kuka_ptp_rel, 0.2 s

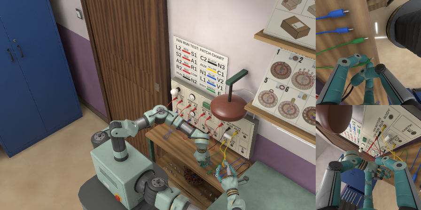R joints 74 78 -109 110 -118 -49 33, 484 -269 214, 60 79 14, 8 11 -99, 39, tips 0 -28 146, 24 14 146, -24 14 146. L joints 93 -6 -113 74 -106 82 -111, 504 -91 48, 4 2 -100, -96 -26 -4, 19, tips 0 -28 101, 11 -5 145, -12 -3 145. Torso joints 350. Base. Camera -454 -900 1551, 49 60 -63, 74 -67 -7

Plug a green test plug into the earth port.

R: GRIP(38.8)
L: PTP_REL {A1 0.47, A2 2.49, A3 0.84, A4 0.34, A5 1.15, A6 2.38, A7 10.98}
L: GRIP(3.8)
